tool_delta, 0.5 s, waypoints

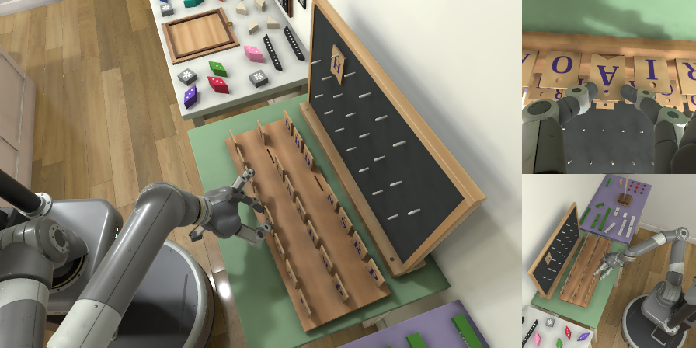R -63 755 345, 62 75 24, -36 0 93, 30, tips 0 -27 175, 30 117 163, 0 26 178, -30 117 163. Base. Camera 851, -7 85 53, 100 8 0

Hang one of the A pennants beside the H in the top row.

R400520454501490501497t500502499i500500500m500498499r500500500 B500500500
